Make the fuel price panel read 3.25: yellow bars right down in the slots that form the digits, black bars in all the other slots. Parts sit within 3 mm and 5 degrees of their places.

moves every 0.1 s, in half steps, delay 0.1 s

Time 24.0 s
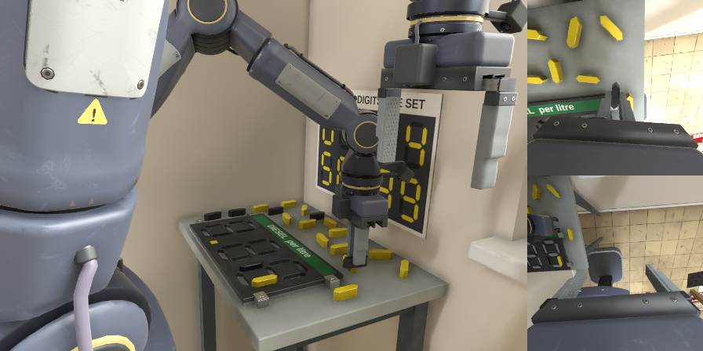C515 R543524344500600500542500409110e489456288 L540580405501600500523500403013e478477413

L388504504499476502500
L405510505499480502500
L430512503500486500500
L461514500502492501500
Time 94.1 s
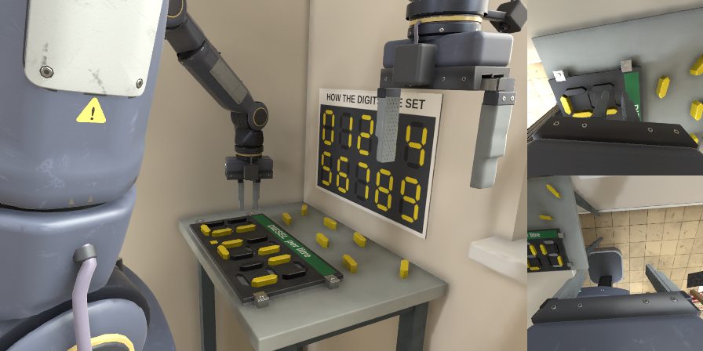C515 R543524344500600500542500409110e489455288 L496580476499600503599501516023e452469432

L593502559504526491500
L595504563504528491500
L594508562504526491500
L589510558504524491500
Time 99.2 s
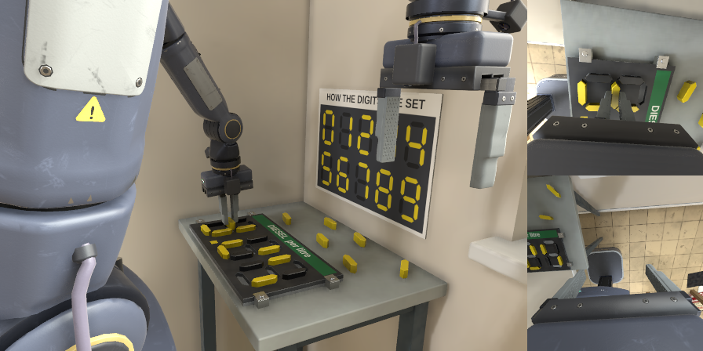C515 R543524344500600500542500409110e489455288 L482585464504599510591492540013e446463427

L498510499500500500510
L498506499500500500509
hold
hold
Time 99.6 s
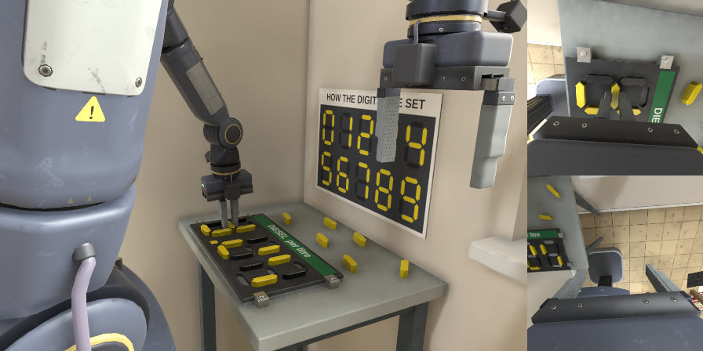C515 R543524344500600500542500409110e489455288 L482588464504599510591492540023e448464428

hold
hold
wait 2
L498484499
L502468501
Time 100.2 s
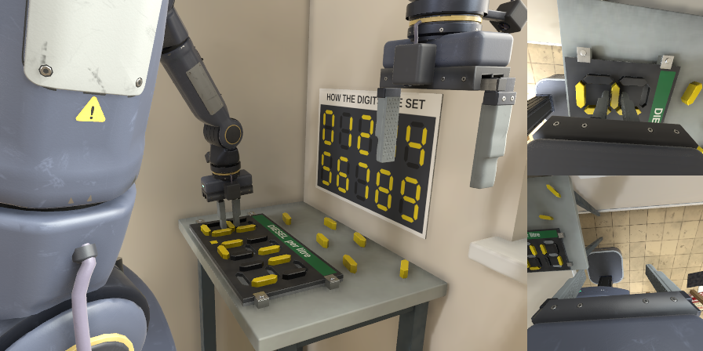C515 R543524344500600500542500409110e489455288 L482587464504599510591492540022e448464428

L524468511499504502500
L549478524496508502500
L575486539493514503500
L595490548493518503500
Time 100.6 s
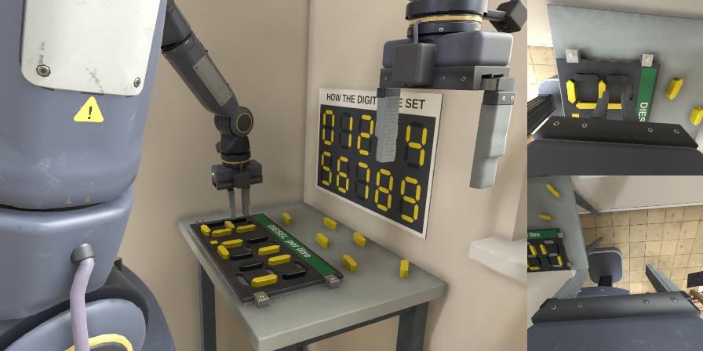C515 R543524344500600500542500409110e489455288 L489582468503600508593494536022e448464427

L606498553492518504500
L600506552492518504500
L586514544493516503500
L564518534496512502500
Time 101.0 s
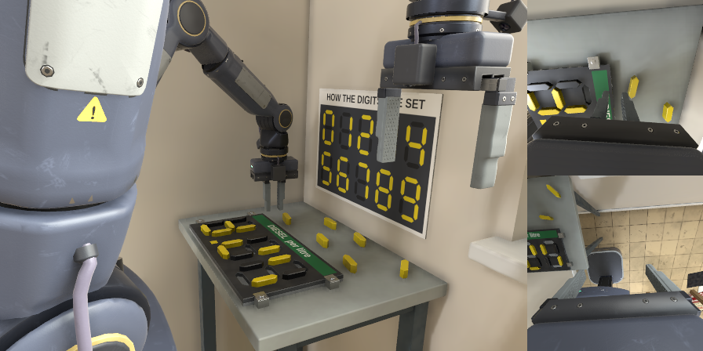C515 R543524344500600500542500409110e489455288 L512582479500600501597499523022e462476435

L532516517
L509512504
hold
hold
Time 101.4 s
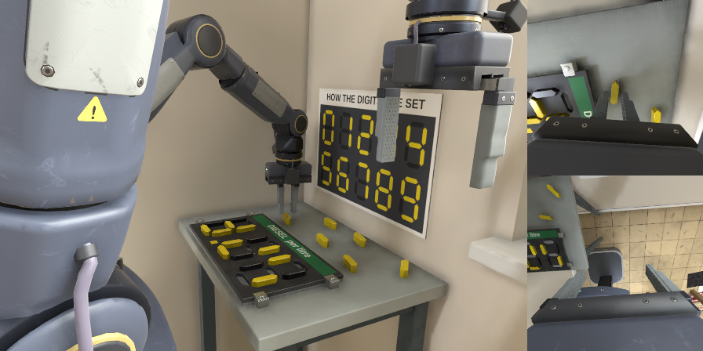C515 R543524344500600500542500409110e489455288 L518586483499600500598501520022e469485439

hold
L498510499
L497520498500500500478
L497518498
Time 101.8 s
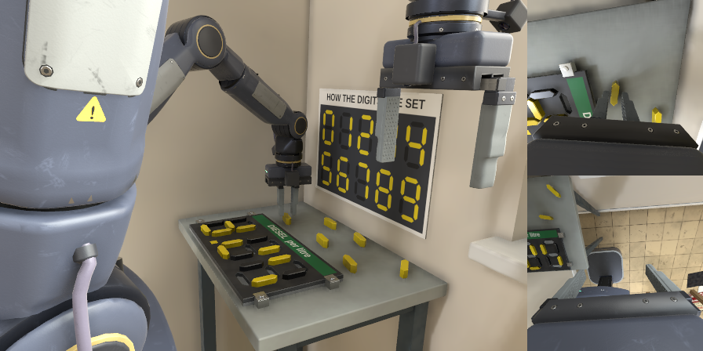C515 R543524344500600500542500409110e489455288 L518587483500600500598500520022e469485439

L498510499
hold
hold
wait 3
L499480497
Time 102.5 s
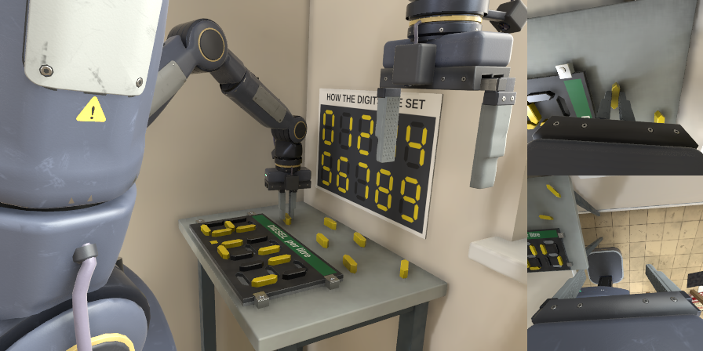C515 R543524344500600500542500409110e489455288 L518589483500600500598500520013e470486439

L495460497
L476454486501494498500
L450462473500488500500
L428478460500480500500
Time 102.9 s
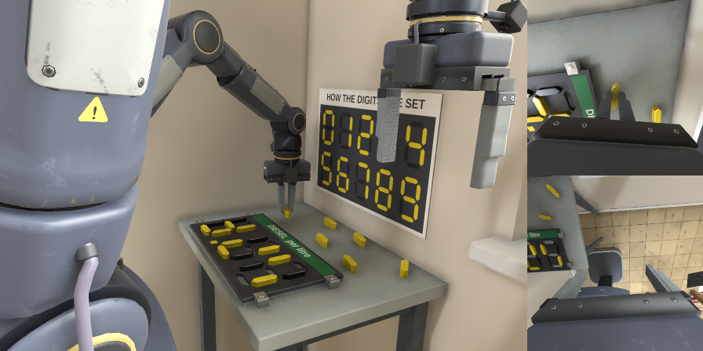C515 R543524344500600500542500409110e489455288 L516583481500600500598500521013e466482437

L415494451500476500500
L420502455500478500500
L439508465499482502500
L468512480499490502500
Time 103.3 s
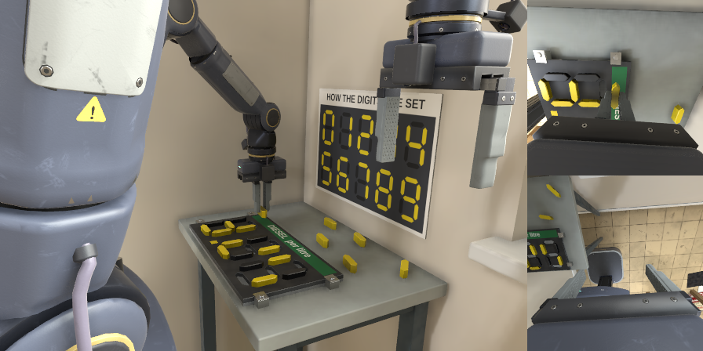C515 R543524344500600500542500409110e489455288 L498581472500600501593499538013e455470431

L490514493
L498508499
hold
hold
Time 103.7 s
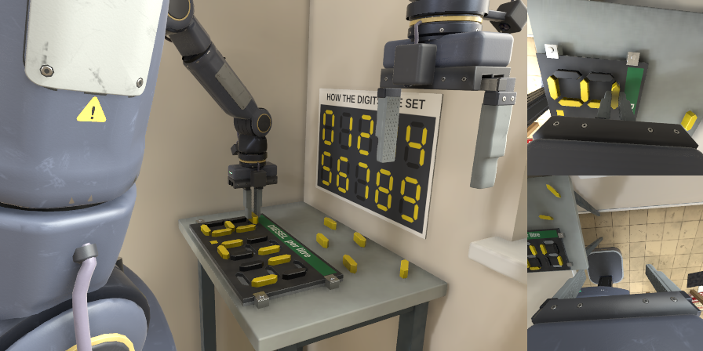C515 R543524344500600500542500409110e489455288 L496584470500600500592500540013e455470432

L498504499
L498508499
L498512499
L498512499
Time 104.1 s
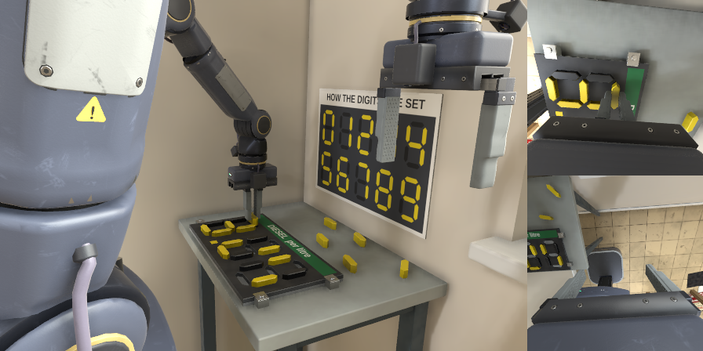C515 R543524344500600500542500409110e489455288 L496585470500600500592500540013e456470432

L498512499
L498510499498500499511
L498506499
hold
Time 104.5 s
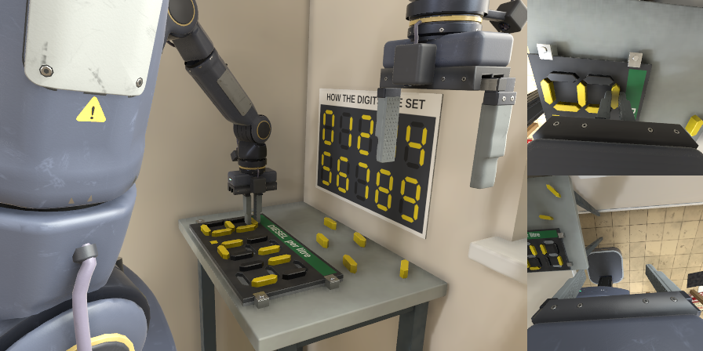C515 R543524344500600500542500409110e489455288 L496588470500600499592500540017e457472433

hold
hold
hold
L498484499
L503470499
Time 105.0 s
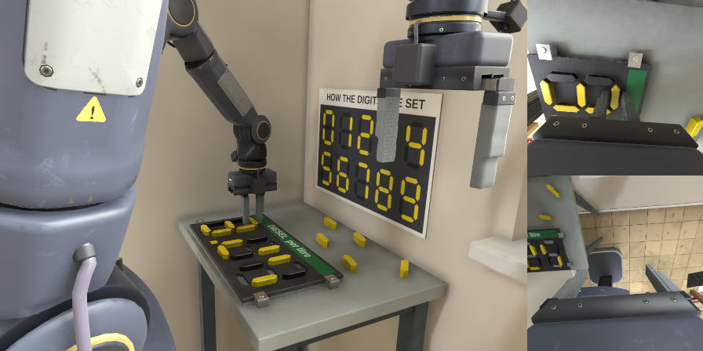C515 R543524344500600500542500409110e489455288 L496588470500600499592500540024e457472433

L524466500502500497500
L552472502503500495500
L581478505505500493500
L601484508504500491500
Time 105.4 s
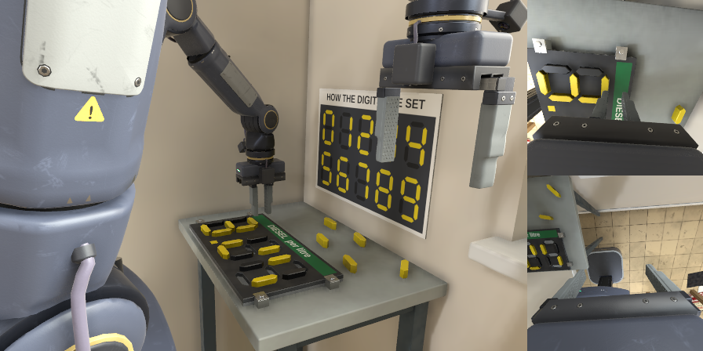C515 R543524344500600500542500409110e489455288 L503582471503600501591497540024e457471431

L606490507505500489500
L606496507506500487500
L608504506506498487500
L606510507505498489500
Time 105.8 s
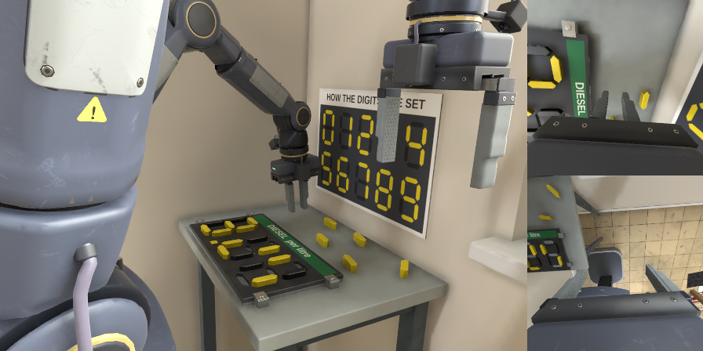C515 R543524344500600500542500409110e489455288 L527580473510599505591489540024e467477431

L588514507504500491500
L564514505503500492500
L535514502502500494500
L512512501
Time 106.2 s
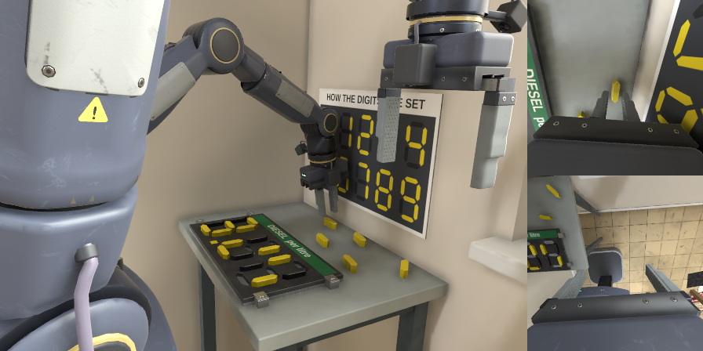C515 R543524344500600500542500409110e489455288 L544583474516599507590483540024e478487431

hold
hold
hold
L497512498
